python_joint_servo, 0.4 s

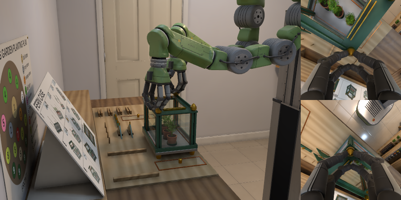R joints -19 -1 73 47 118 152 5, 529 -39 227, 7 5 -100, -66 75 0, 10, tips 18 -13 146, 18 13 146, -18 5 144, -18 -5 143. L joints -3 39 30 44 51 -139 -3, 673 176 226, 8 4 -100, -51 86 -1, 10, tips 18 12 146, 18 -13 146, -18 -6 144, -18 5 144. Torso joints 841. Base. Camera 942 1194 550, -23 -93 -27, -97 24 -1
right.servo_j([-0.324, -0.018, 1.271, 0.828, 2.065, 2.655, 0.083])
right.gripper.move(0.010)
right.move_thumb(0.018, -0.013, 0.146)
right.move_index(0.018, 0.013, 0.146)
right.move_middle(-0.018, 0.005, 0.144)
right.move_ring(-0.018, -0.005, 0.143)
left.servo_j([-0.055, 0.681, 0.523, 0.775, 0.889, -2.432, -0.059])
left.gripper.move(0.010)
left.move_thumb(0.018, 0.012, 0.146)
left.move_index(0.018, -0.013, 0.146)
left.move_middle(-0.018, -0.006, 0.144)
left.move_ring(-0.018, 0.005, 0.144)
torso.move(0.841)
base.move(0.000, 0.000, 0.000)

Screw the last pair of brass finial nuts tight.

right.servo_j([-0.328, -0.020, 1.265, 0.832, 2.051, 2.641, 0.337])
right.gripper.move(0.000)
right.move_thumb(0.018, 0.004, 0.139)
right.move_index(0.018, -0.011, 0.135)
right.move_middle(-0.018, -0.010, 0.135)
right.move_ring(-0.018, 0.010, 0.135)
left.servo_j([-0.051, 0.710, 0.417, 0.876, 1.001, -2.471, -0.966])
left.gripper.move(0.000)
left.move_thumb(0.018, -0.004, 0.139)
left.move_index(0.018, 0.011, 0.134)
left.move_middle(-0.018, 0.010, 0.136)
left.move_ring(-0.018, -0.010, 0.136)
